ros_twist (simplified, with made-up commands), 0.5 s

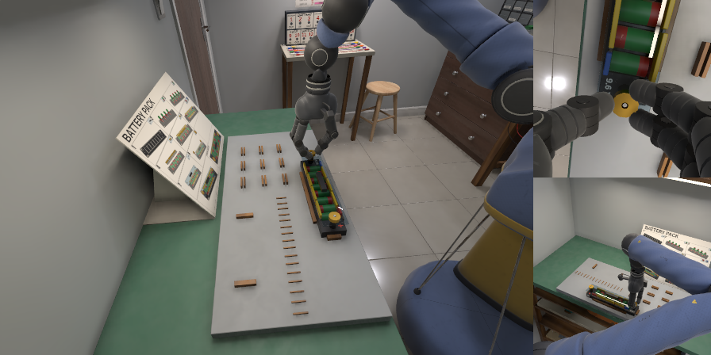R 488 -549 911, 0 -1 -100, 93 -38 0, 13, tips 0 -19 176, 15 16 177, -15 18 178. Base. Camera 930 -92 1332, -40 -66 -64, -83 55 -5

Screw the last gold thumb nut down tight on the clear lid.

twist: {linear: {x: 0.000, y: 0.000, z: 0.000}, angular: {x: 0.01, y: -0.01, z: -0.23}}
gripper: {position: 0.019}
thumb: {thumb_x: 0.000, thumb_y: -0.019, thumb_z: 0.004}
index: {index_x: 0.000, index_y: 0.012, index_z: 0.002}
middle: {middle_x: 0.000, middle_y: 0.017, middle_z: 0.003}
cmd_vel: {linear: {x: 0.000, y: 0.000}, angular: {z: 0.000}}
